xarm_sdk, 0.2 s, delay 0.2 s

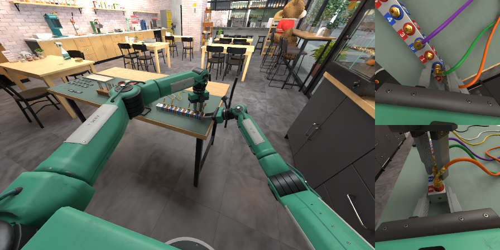R 768 89 20, 12 92 -38, 99 -13 0, 35. L 779 130 50, 0 -1 -100, 62 -78 1, 25. Camera 139 23 474, 74 20 -64, 26 -97 0
right.set_servo_cartesian([767.5, 89.3, 20.3, -179.3, -67.7, 82.0])
right.set_gripper_position(269)
left.set_servo_cartesian([779.0, 130.1, 50.5, 179.7, 0.5, 38.4])
left.set_gripper_position(193)

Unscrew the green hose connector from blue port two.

right.set_servo_cartesian([767.4, 89.2, 20.1, -179.2, -67.6, 82.0])
right.set_gripper_position(189)
left.set_servo_cartesian([778.5, 130.6, 50.3, 179.9, 0.6, 34.0])
left.set_gripper_position(139)
